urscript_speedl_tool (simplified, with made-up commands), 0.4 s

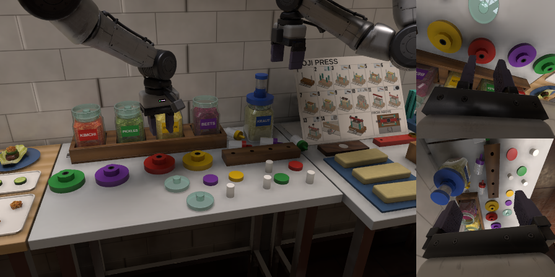R 228 216 965, 0 100 -1, 31 -1 -95, 94. L -126 362 811, 0 100 0, -92 0 -40, 34. Base. Camera 515, 0 44 90, 100 0 0

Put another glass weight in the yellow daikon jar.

right: speedl(in_tool([0.000, 0.000, 0.000, 0.00, 0.00, 0.00]), a=5)
right: rq_move(0)
left: speedl(in_tool([0.136, -0.034, 0.163, 0.00, 0.00, 0.00]), a=5)
left: rq_move(163)
set_base([0.000, 0.000, 0.000])
